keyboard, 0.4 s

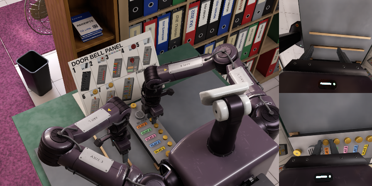R 54 1382 1004, 0 100 0, 50 0 -86, 27. L -81 1321 796, 0 100 0, -51 0 86, 80. Base. Camera 1441, 0 77 64, 100 0 0

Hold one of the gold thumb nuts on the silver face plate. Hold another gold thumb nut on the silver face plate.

R> d1 r2 L> d1 s1
